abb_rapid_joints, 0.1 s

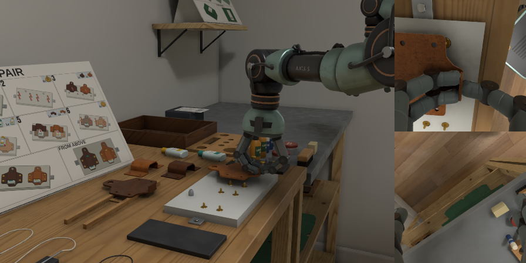R joints 25 0 83 0 -108 -90, 544 -237 180, 0 0 -100, 0 100 0, 126, tips 0 -75 146, 12 74 147, -12 74 147. L joints 2 0 87 -1 -87 35, 435 245 35, 3 2 -100, -82 -57 -4, 0, tips 0 9 129, 12 -7 130, -12 -7 130. Torso joints 917. Base. Camera -247 785 326, 85 -48 -22, -49 -87 0
T_ROB_R: MoveAbsJ [24.9,-0.1,82.6,-0.2,-107.5,-90.0], vmax, fine, tool0;
T_ROB_R: g_MoveTo 126.1;
T_ROB_R: Set_thumb [0.0,-74.9,145.6];
T_ROB_R: Set_index [11.5,73.6,146.7];
T_ROB_R: Set_middle [-11.5,73.6,146.7];
T_ROB_L: MoveAbsJ [2.0,0.3,86.7,-1.0,-86.9,35.0], vmax, fine, tool0;
T_ROB_L: g_MoveTo 0.0;
T_ROB_L: Set_thumb [0.0,8.5,128.8];
T_ROB_L: Set_index [11.5,-6.9,129.9];
T_ROB_L: Set_middle [-11.5,-6.9,130.0];
Set_torso [917.1];
Set_base [0.0,0.0,0.0];

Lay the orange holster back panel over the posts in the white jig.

T_ROB_R: MoveAbsJ [25.0,-0.1,82.4,-0.2,-107.4,-90.0], vmax, fine, tool0;
T_ROB_L: MoveAbsJ [0.9,-0.3,87.2,-1.6,-86.3,35.0], vmax, fine, tool0;
T_ROB_L: Set_thumb [0.0,1.3,123.6];
T_ROB_L: Set_index [11.5,-0.5,126.5];
T_ROB_L: Set_middle [-11.5,-0.4,126.6];
Set_base [0.1,0.0,0.0];
